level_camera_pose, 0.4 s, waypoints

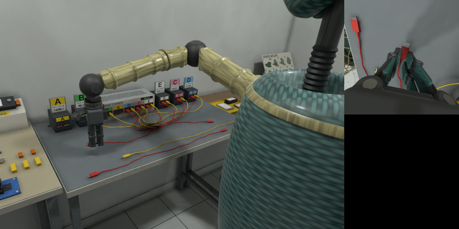R -273 534 886, 0 100 0, -43 0 90, 16. Base. Camera 598, 2 41 91, 100 -6 0
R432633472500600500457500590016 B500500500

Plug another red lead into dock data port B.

R426631485500600500502500600000
